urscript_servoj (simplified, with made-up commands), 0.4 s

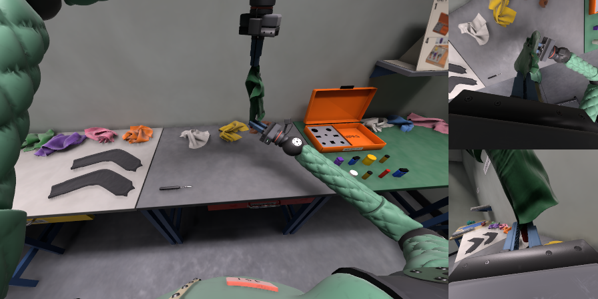R joints 16 51 -26 122 129 -8 -73, 724 -196 1038, 63 75 21, 76 -64 0, 17. L joints 118 12 -95 89 117 -92 41, 706 -166 1298, 0 0 -100, -57 -82 0, 3. Torso joints 679. Base. Head -5 44. Camera 144 -12 1441, 71 -6 -70, -9 -100 0
right: servoj([0.2742, 0.8822, -0.4507, 2.1252, 2.2482, -0.1479, -1.2686])
right: rq_move(216)
left: servoj([2.0655, 0.2033, -1.6569, 1.5496, 2.0493, -1.5991, 0.7200])
left: rq_move(248)
set_torso([0.679])
set_base([0.000, 0.000, 0.0000])
set_head([-0.0875, 0.7668])

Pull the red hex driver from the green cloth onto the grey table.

right: servoj([0.2757, 0.8851, -0.4542, 2.1249, 2.2479, -0.1466, -1.2671])
right: rq_move(223)
left: servoj([2.0725, 0.2039, -1.6491, 1.5417, 2.0540, -1.6099, 0.7168])
left: rq_move(251)
set_base([0.000, 0.000, -0.0001])
